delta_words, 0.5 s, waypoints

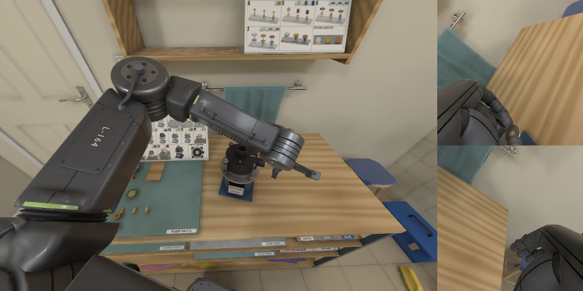R 476 230 146, 0 100 0, 31 0 95, 81, tips 13 -10 103, 18 89 104, 3 90 105, -11 90 102, -24 88 86. L 183 379 295, 0 100 0, -47 0 -88, 6, tips 15 -25 91, 15 -51 92, 5 -37 54, -9 -36 48, -18 -35 43. Base. Head 18 42. Camera 612, 0 67 74, 100 0 0

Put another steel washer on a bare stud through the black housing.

R left 1 tipaway 0 L left 56 up 9 away 41 cw 12 close 6t501495498i501505497m500500500r500500500l500500500 B500500500
